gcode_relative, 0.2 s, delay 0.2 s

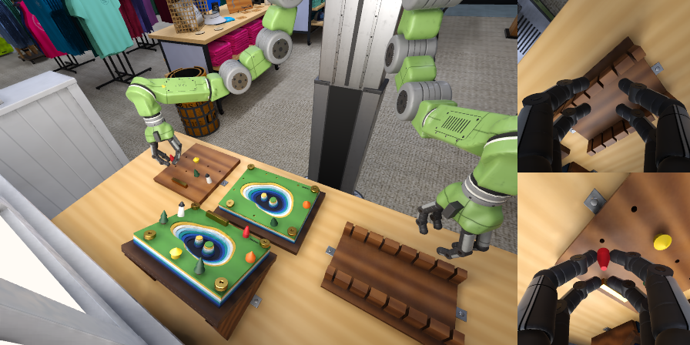R 543 -439 68, 12 12 -98, -71 70 0, 12, tips 19 -14 147, 18 14 147, -18 12 145, -18 -11 145. L 475 389 131, 0 -1 -100, 67 74 0, 34, tips 18 25 147, 18 -25 147, -18 -24 146, -18 24 146. Base. Camera 873 235 622, -55 -44 -71, -54 83 -10

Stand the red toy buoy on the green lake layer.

T1 G91 G1 X-8.9 Y41.4 Z6.2 A0.0 B-0.1 C-2.0 S0.0
T1 M100 (thumb) 0.0 1.0 -0.4
T1 M100 (index) 0.0 -1.5 -1.0
T1 M100 (middle) 0.0 -1.0 0.4
T1 M100 (ring) 0.0 1.0 0.4
T2 G91 G1 X0.0 Y0.0 Z0.0 A0.0 B0.0 C0.0 S33.2
